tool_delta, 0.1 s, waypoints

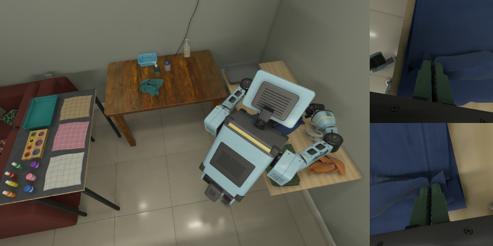R 897 1332 933, -5 93 37, 99 -1 16, 4. L 544 1282 809, -5 93 37, 99 -1 16, 4. Base. Camera 2207, -3 83 55, 100 4 0

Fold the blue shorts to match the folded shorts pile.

R490499507501514500502 L471498513502510501496 B501500500
